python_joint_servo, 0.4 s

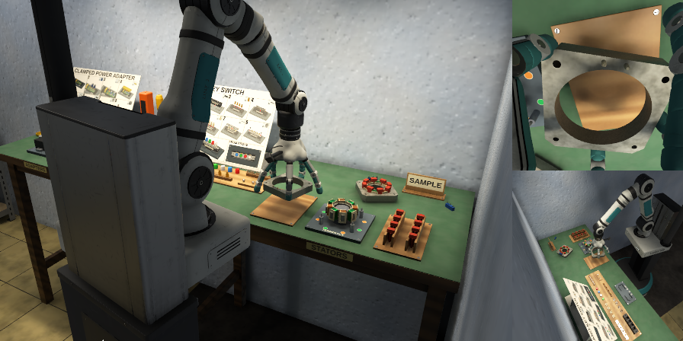R joints -2 13 124 0 43 -35, 483 13 92, 0 0 -100, 80 59 0, 121, tips 0 -68 147, 89 -29 145, 41 56 147, -40 56 147, -90 -29 145. Torso joints 630. Base. Camera -477 -632 644, 72 57 -40, 62 -78 0
arm.servo_j([-0.027, 0.224, 2.162, 0.004, 0.756, -0.612])
arm.gripper.move(0.121)
arm.move_thumb(0.000, -0.068, 0.147)
arm.move_index(0.089, -0.029, 0.145)
arm.move_middle(0.041, 0.056, 0.147)
arm.move_ring(-0.040, 0.056, 0.147)
arm.move_little(-0.090, -0.029, 0.145)
torso.move(0.630)
base.move(0.000, 0.000, 0.000)

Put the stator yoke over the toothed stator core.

arm.servo_j([0.189, 0.290, 2.061, -0.008, 0.784, -1.016])
arm.gripper.move(0.107)
arm.move_thumb(0.000, -0.044, 0.145)
arm.move_index(0.090, -0.030, 0.145)
arm.move_middle(0.026, 0.038, 0.146)
arm.move_ring(-0.025, 0.040, 0.146)
